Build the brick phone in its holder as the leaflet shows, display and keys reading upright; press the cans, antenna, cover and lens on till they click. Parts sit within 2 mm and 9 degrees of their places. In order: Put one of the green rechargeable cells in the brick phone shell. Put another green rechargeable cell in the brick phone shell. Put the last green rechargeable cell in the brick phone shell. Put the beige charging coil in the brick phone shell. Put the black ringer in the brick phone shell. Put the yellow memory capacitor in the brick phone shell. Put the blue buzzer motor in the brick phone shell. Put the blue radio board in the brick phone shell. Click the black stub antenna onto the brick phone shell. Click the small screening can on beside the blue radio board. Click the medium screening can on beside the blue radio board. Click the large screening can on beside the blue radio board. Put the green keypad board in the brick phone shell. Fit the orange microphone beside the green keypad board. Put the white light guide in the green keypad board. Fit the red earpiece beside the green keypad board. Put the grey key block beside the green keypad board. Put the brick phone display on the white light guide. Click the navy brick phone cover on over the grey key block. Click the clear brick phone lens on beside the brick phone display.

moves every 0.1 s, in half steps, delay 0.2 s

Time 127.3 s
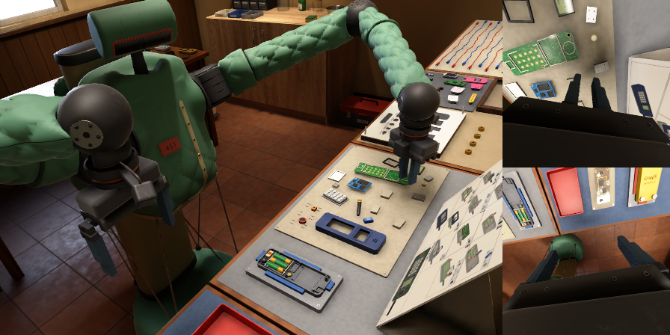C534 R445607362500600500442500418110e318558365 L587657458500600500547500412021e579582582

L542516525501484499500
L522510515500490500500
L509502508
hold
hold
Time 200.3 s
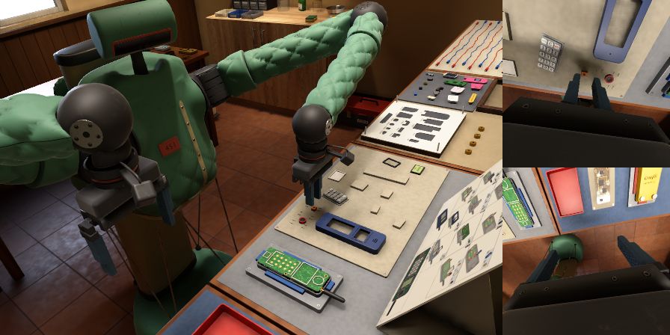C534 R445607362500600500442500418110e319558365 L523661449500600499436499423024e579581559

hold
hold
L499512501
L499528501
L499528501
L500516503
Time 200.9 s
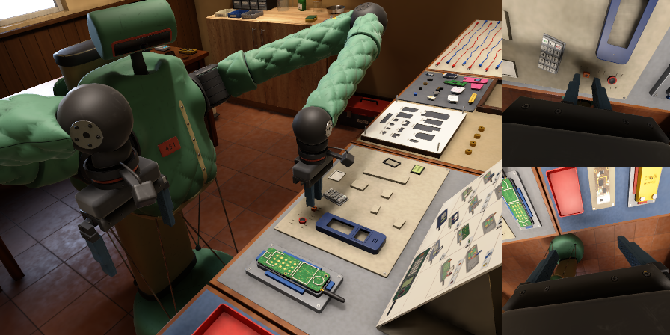C534 R445607362500600500442500418110e319558365 L523663449500600500436500423024e579581559

L499508504
hold
hold
hold
L500496500500500500486
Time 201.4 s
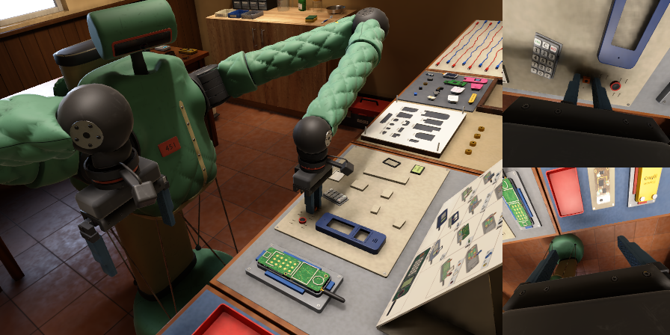C534 R445607362500600500442500418110e319558365 L523668449500600500436500423024e580584558

hold
L500498503
hold
L499496504
L499492501e498494493
L499484501
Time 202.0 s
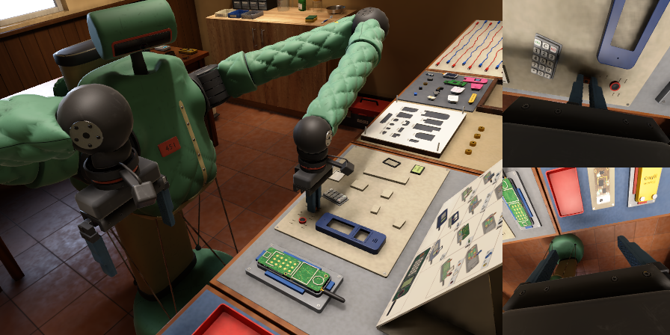C534 R445607362500600500442500418110e319558365 L523668449500600500436500423012e580584558

L500474503
L497466500
L487464485
L473466467
L455468443500498500500e483478417
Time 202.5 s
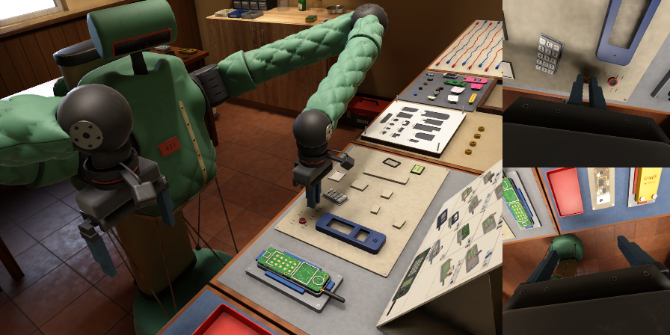C534 R445607362500600500442500418110e319558365 L522662448500600500436500423012e579580557

L443474423e478478396
L434482415e473488384
L434488415500498500500e471494387
L434494415e468498387
L438500419e467506394
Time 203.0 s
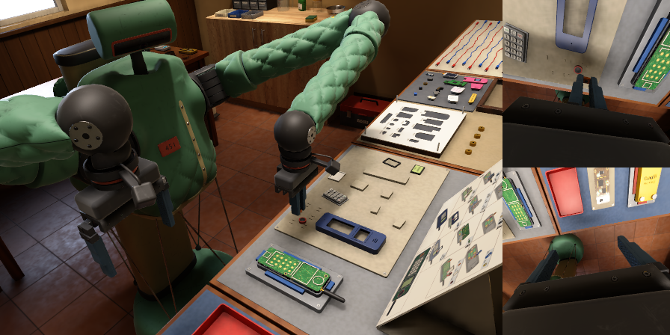C534 R445607362500600500442500418110e319558365 L508656429500600500437500422012e572574531

L444506428497498500500e466508404
L453512441
L465512458
L479512475
L492506490
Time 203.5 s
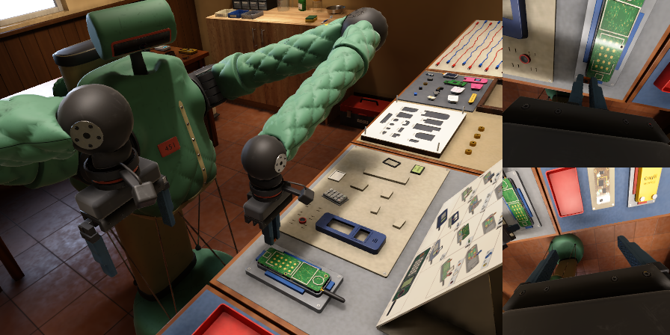C534 R445607362500600500442500418110e319557366 L492658409500600500438500421012e563575509

L497500500
hold
hold
L500504503503500506500
L501510501506500511500
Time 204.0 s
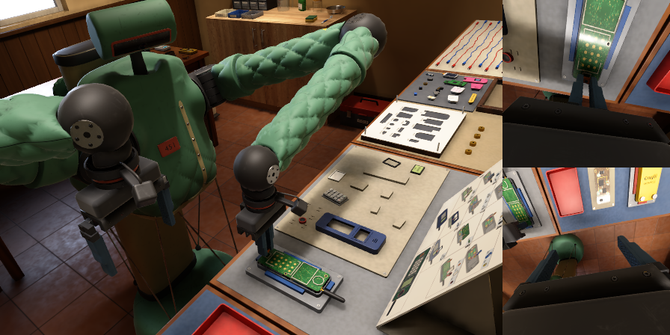C534 R445607362500600500442500418110e319557366 L490659407500600500438500421012e562576507

L501510501
L500506503
L497502503
hold
hold
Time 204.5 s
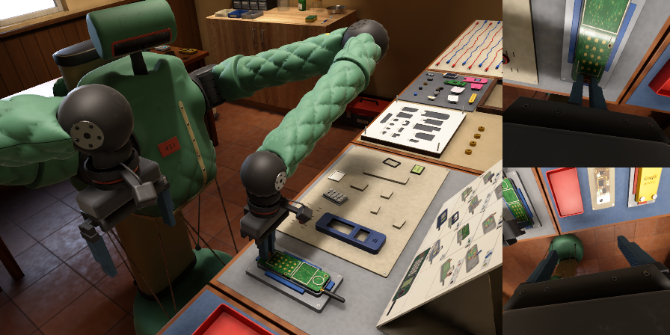C534 R445607362500600500442500418110e319557366 L491662406495600503438499421012e564580507

hold
L500496503500500500505
hold
hold
hold
hold
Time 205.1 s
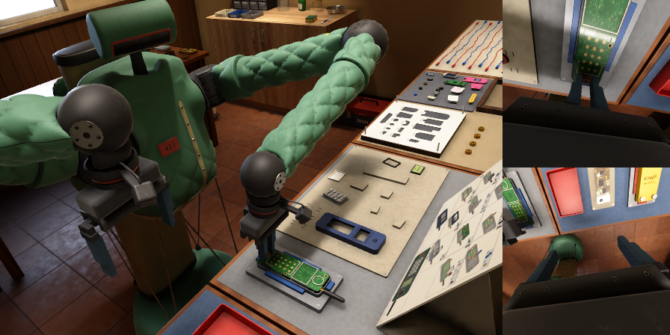C534 R445607362500600500442500418110e319557366 L491662406495600503438499421017e564580507

L500494503
L500490503
L500484503
L500480506500500500539
L512476525
L529476545e518490543
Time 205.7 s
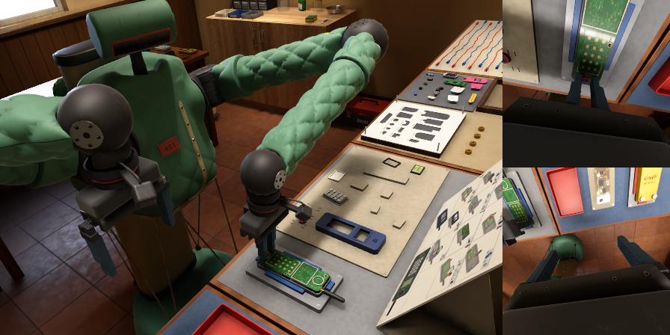C534 R445607362500600500442500418110e319557366 L491660406495600503438499421017e564579507

L547476570499500499500e527490571
L557480589e534494593
L563484598499500499500
L564486596
L564492596500502497500e529510608
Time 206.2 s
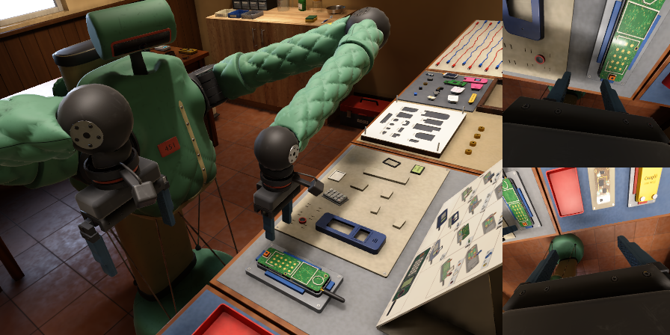C534 R445607362500600500442500418110e319557366 L502654423496600502438499421056e572575530

L563496598e520508605
L563498598e518514611
L563500598500500497500e514520613
L564504599e510524614
L564506596e505526613
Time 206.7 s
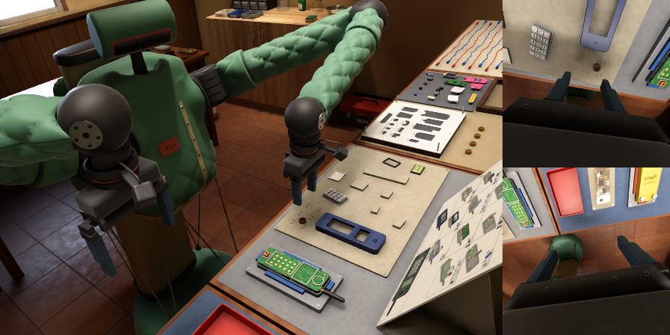C534 R445607362500600500442500418110e319558365 L518653446497600501438499422056e577577557

L561510593500500497500e499530610
L561516593e494534611
L552520583e492534592
L546524569e492532577
L530524547
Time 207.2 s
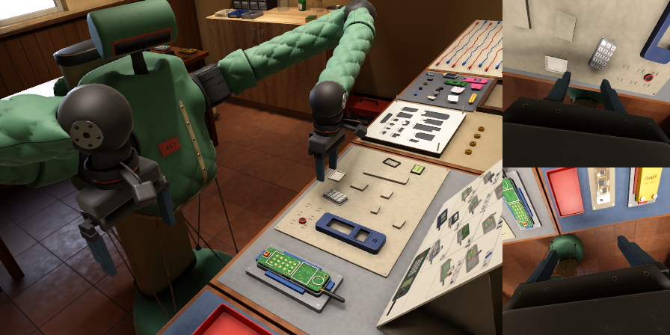C534 R445607362500600500442500418110e318558365 L538657475499600500438499422056e577586596

L518520530500502497500
hold
L502500504500500500500
hold
hold
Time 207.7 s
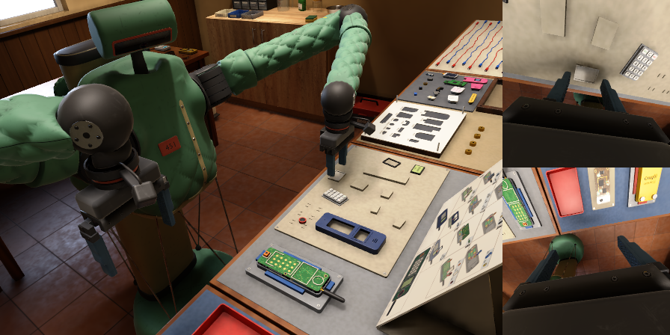C534 R445607362500600500442500418110e319558365 L544662484500600500437500422056e576590604

L500514503
L500528503
L500526503
L500514503
L500506503
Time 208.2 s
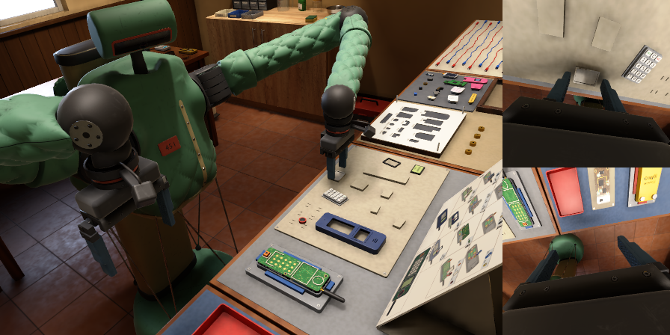C534 R445607362500600500442500418110e319558365 L544666484500600500437500422056e577592604

hold
hold
hold
L500498503500498500486
hold
hold
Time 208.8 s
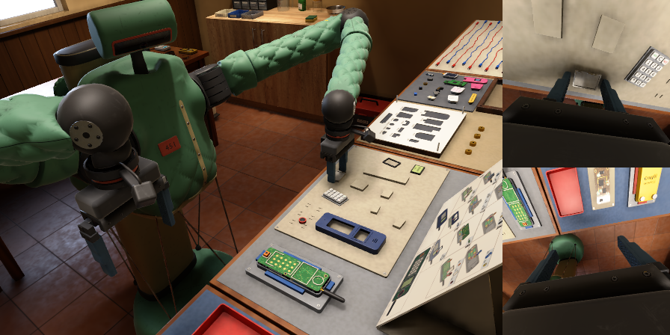C534 R445607362500600500442500418110e319558365 L545668484500600500438500422056e577593604

hold
L499494501
L499488501500500500496
L500478503
L500470503e497484500
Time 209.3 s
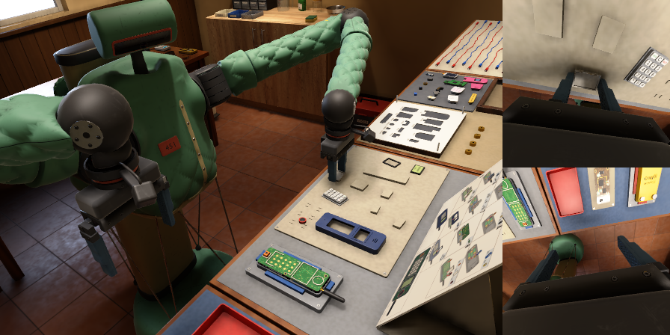C534 R445607362500600500442500418110e319558365 L544667484500600500438500422046e577593604

L494466489
L484468467
L477470439
L468472411e516470393
L463476396e512468373
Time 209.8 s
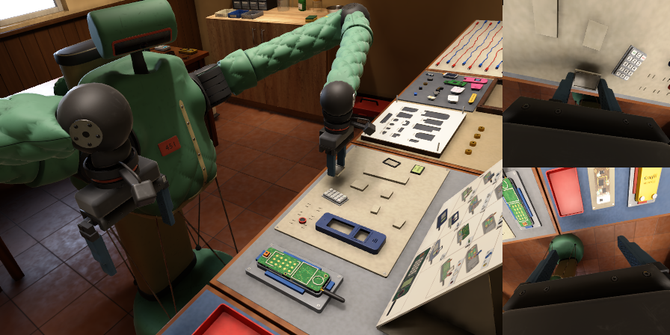C534 R445607362500600500442500418110e318558365 L542660478500600500438500422046e577588600

L460482393e508474372
L460486393e503482372
L458488392e497486370
L460490393e491492373
L460494393e487496377
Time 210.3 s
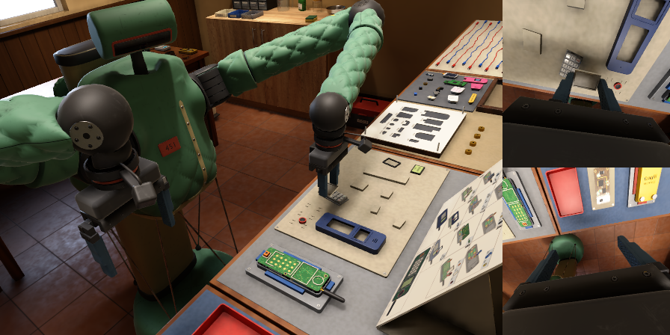C534 R445607362500600500442500418110e319558365 L530655445500600501438501422046e578579560

L459496390e481502375
L461498391e477506379
L460500393497498500500e470508378
L461504394e468514384
L464508403e465518393
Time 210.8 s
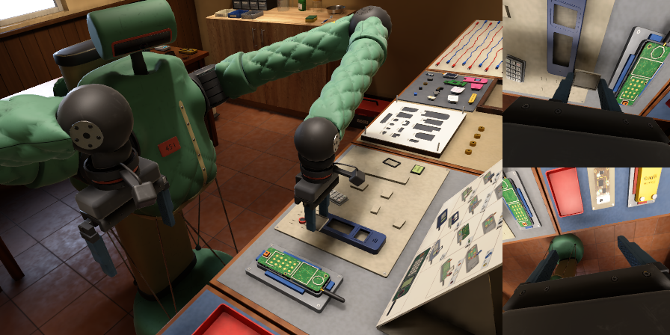C534 R445607362500600500442500418110e319558366 L520654417500600501438501422046e573578533

L469510412
L476510432499500499500
L484508455
L490506478
L497502494
